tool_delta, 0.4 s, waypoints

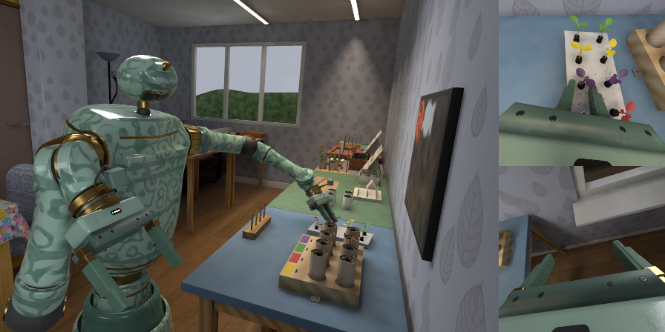R -132 259 411, 66 70 -26, -37 1 -93, 110. L 362 457 1193, 50 70 -50, -71 1 -70, 26. Base. Camera 502, 1 20 98, 100 -5 0

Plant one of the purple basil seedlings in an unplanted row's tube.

R500500501 L502500512 B500500500
